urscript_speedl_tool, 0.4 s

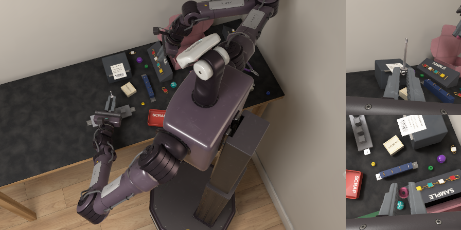R -32 1308 942, -44 90 -6, -12 1 99, 17. L -242 1379 762, 12 -4 99, 99 0 -12, 11. Base. Camera 1521, 2 90 45, 100 -2 0

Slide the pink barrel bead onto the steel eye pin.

speedl(in_tool([0.182, -0.126, 0.062, -0.07, 0.00, 0.14]), a=5) # right
rq_move(224) # right
speedl(in_tool([0.000, 0.000, 0.000, 0.00, 0.00, 0.00]), a=5) # left
rq_move(255) # left
set_base([0.000, 0.000, 0.000])
